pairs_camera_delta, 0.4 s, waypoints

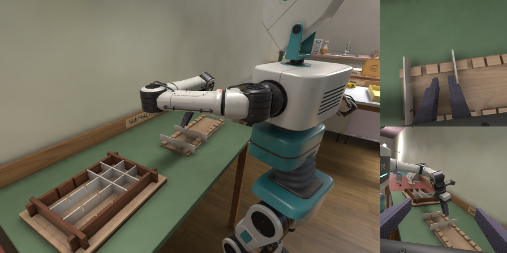R 389 -270 1043, -91 23 -35, -41 -44 80, 128. L -29 -13 1021, -38 72 59, 52 -36 77, 19. Base. Camera 538, 2 -90 -44

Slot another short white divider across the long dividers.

R: position x=+0 y=+0 z=+0 | L: position x=+23 y=-8 z=+18 rotation rx=+0.2 ry=+0.2 rz=-0.1 | base forward=+0 left=+0 turn_left=+0.0
